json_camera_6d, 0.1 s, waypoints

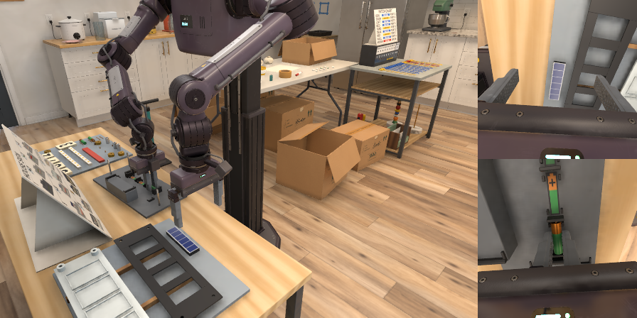R -303 94 1125, 1 89 45, 67 -34 66, 13. L -96 124 777, 1 89 46, -71 33 -63, 110. Base. Camera 618, -1 -89 -46
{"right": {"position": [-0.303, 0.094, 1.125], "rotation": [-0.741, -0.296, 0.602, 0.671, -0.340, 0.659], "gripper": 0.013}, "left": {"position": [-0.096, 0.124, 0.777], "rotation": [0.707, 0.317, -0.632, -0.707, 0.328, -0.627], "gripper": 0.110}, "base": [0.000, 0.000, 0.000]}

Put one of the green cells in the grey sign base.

{"right": {"position": [-0.303, 0.094, 1.126], "rotation": [-0.741, -0.297, 0.602, 0.671, -0.341, 0.659], "gripper": 0.022}, "left": {"position": [-0.097, 0.123, 0.777], "rotation": [0.707, 0.316, -0.633, -0.707, 0.328, -0.627], "gripper": 0.110}, "base": [0.000, 0.000, 0.000]}
